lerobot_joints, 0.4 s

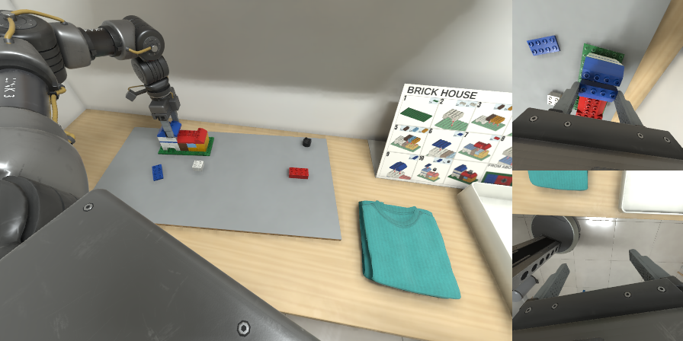R joints 159 65 -135 143 -83 31 121, 313 -409 284, 0 0 -100, 61 -79 0, 110. L joints 107 66 -122 77 -75 10 41, 475 607 106, 0 0 -100, 87 50 0, 62. Torso joints 742. Base. Head 32 51. Camera 115 40 612, 53 33 -78, 53 -85 0
{"right_j1.pos": 159.2, "right_j2.pos": 65.0, "right_j3.pos": -134.9, "right_j4.pos": 142.8, "right_j5.pos": -83.2, "right_j6.pos": 31.2, "right_j7.pos": 121.1, "right_grip.pos": 100, "left_j1.pos": 106.8, "left_j2.pos": 66.2, "left_j3.pos": -121.7, "left_j4.pos": 77.5, "left_j5.pos": -75.4, "left_j6.pos": 10.2, "left_j7.pos": 40.5, "left_grip.pos": 57, "t1.pos": 741.7, "forward.pos": 0.0, "left.pos": 0.0, "turn_left.pos": 0.0, "pan.pos": 32.0, "tilt.pos": 51.1}

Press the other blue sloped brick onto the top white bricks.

{"right_j1.pos": 159.2, "right_j2.pos": 65.1, "right_j3.pos": -135.0, "right_j4.pos": 142.8, "right_j5.pos": -83.2, "right_j6.pos": 31.2, "right_j7.pos": 121.1, "right_grip.pos": 100, "left_j1.pos": 107.0, "left_j2.pos": 66.2, "left_j3.pos": -121.6, "left_j4.pos": 77.5, "left_j5.pos": -75.7, "left_j6.pos": 10.2, "left_j7.pos": 40.4, "left_grip.pos": 48, "t1.pos": 741.6, "forward.pos": 0.0, "left.pos": 0.0, "turn_left.pos": 0.0, "pan.pos": 32.0, "tilt.pos": 51.0}
